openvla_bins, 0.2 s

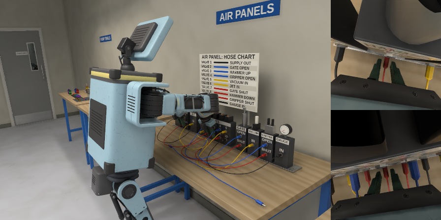R 302 163 1616, 36 84 42, 55 17 -82, 26. L 129 109 1879, 37 83 42, 54 18 -82, 26. Base. Camera 1471, -5 -97 -24

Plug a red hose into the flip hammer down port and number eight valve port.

128 128 128 128 128 128 59 128 128 128 128 128 128 59 128 128 128
